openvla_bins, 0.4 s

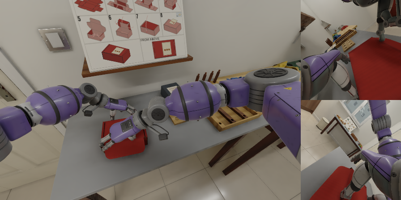R -125 168 458, -34 59 73, -87 11 -48, 96, tips 15 -8 123, 24 106 124, 7 107 125, -10 40 66. L -138 96 605, 11 72 69, -96 26 -11, 96, tips 15 13 123, 24 -106 124, 6 -107 126, -10 -40 66. Base. Head -15 42. Camera 531, 0 -74 -67

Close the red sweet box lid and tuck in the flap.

130 151 121 130 159 105 254 129 125 128 128 128 128 128 128 128 128 128 128 128 128 128 128 128 128 255 128 128 128 128 128 128 128 128 128 128 128 128 128 128 128 128 128
